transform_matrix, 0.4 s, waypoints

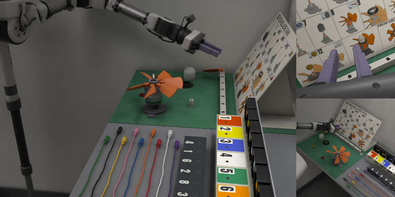R 931 212 977, 91 -25 -33, -27 -96 0, 26. Base. Camera 909 -1206 1437, -15 90 -42, 99 16 -1
matrix: 0.314 -0.271 0.910 0.931 -0.093 -0.962 -0.255 0.212 0.945 -0.005 -0.328 0.977; gripper: 0.026
base: 0.000 0.000 0.000

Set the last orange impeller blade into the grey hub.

matrix: 0.618 -0.019 0.786 0.934 -0.015 -1.000 -0.012 0.340 0.786 -0.005 -0.618 0.905
